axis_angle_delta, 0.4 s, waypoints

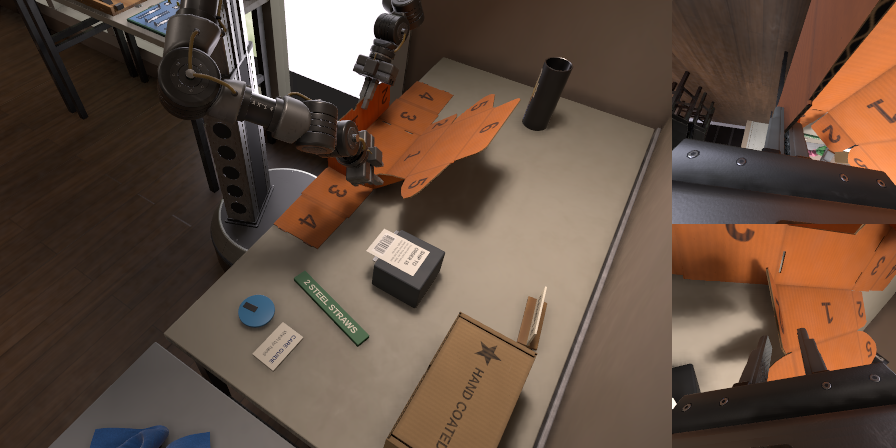R 406 -384 109, 39 47 -79, -15 88 45, 34. L 327 -115 103, -23 -62 -75, 92 -38 4, 3. Base. Camera 463 -1210 884, -12 64 -76, 98 20 1

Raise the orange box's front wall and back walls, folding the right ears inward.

right position: 1.2 1.0 -2.2; rotation: -0.24 0.97 0.01 0.4; gripper: 3.0
left position: 0.0 0.0 -0.1; rotation: 0.82 0.49 -0.30 0.4; gripper: 0.0
base: 0.0 0.0 0.0
